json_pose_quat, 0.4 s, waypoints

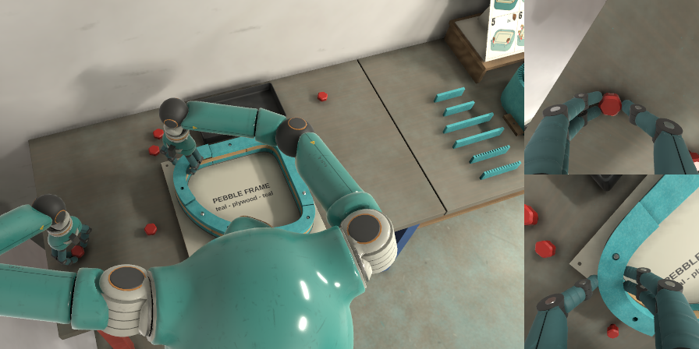R 491 78 79, 0 0 -100, -61 -79 0, 31, tips 0 -25 145, 12 23 147, -12 23 146. L 327 394 25, 0 -1 -100, 65 -76 1, 27, tips 0 22 146, 12 -21 147, -12 -22 146. Base. Camera -299 106 1325, 49 -16 -86, -25 -97 4
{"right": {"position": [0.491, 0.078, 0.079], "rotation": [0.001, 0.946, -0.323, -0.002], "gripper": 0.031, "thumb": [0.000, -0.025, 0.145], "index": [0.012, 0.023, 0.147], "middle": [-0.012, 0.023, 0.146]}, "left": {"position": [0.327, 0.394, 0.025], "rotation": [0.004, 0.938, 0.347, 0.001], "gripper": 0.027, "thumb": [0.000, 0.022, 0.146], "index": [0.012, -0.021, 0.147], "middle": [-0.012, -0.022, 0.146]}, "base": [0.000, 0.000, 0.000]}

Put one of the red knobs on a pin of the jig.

{"right": {"position": [0.491, 0.078, 0.072], "gripper": 0.016, "thumb": [0.000, -0.012, 0.141], "index": [0.012, 0.011, 0.143], "middle": [-0.012, 0.013, 0.143]}, "left": {"gripper": 0.010, "thumb": [0.000, 0.011, 0.142], "index": [0.012, -0.012, 0.144], "middle": [-0.012, -0.015, 0.145]}}
